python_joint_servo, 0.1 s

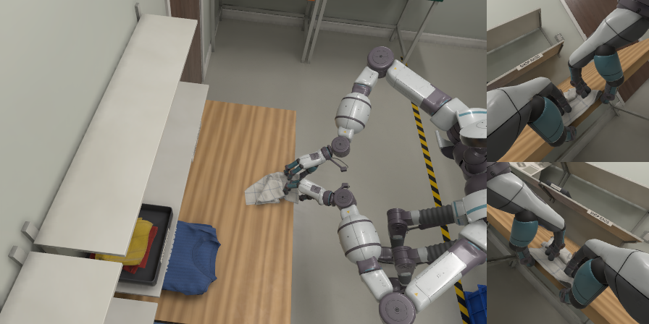R joints 135 48 -124 121 3 -48 103, 764 -88 787, 42 16 -89, 84 31 45, 35, tips 22 32 153, 30 86 155, 6 88 154. L joints 97 43 -80 120 7 -59 72, 764 7 785, 45 -16 -88, -83 30 -48, 36, tips 22 -32 152, 30 -86 154, 6 -90 154. Torso joints 293. Base. Camera 999 883 2194, 1 -59 -81, -99 -10 7
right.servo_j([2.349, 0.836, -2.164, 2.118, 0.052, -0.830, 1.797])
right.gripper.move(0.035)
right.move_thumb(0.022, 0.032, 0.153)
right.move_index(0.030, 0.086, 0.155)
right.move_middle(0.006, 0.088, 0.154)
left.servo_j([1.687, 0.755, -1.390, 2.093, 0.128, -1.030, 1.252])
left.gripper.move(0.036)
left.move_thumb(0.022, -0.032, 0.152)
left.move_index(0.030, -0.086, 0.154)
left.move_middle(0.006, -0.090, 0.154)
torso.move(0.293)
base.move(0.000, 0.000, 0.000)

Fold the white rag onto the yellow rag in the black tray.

right.servo_j([2.350, 0.837, -2.164, 2.119, 0.053, -0.825, 1.794])
right.gripper.move(0.016)
right.move_thumb(0.023, 0.047, 0.149)
right.move_index(0.030, 0.073, 0.152)
right.move_middle(0.006, 0.082, 0.153)
left.servo_j([1.689, 0.753, -1.389, 2.094, 0.132, -1.034, 1.251])
left.gripper.move(0.033)
left.move_thumb(0.021, -0.032, 0.153)
left.move_index(0.030, -0.084, 0.154)
left.move_middle(0.006, -0.085, 0.154)
